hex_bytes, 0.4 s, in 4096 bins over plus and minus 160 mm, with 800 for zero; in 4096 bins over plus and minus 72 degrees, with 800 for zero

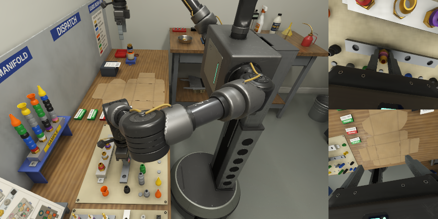R -215 331 1015, 0 100 0, -4 0 100, 110. L -152 700 472, 0 100 0, 1 0 100, 24. Base. Camera 726, 1 65 76, 100 -2 0

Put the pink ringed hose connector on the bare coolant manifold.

8008008008008008000008047FF74A8007FE7E4DB2800800800
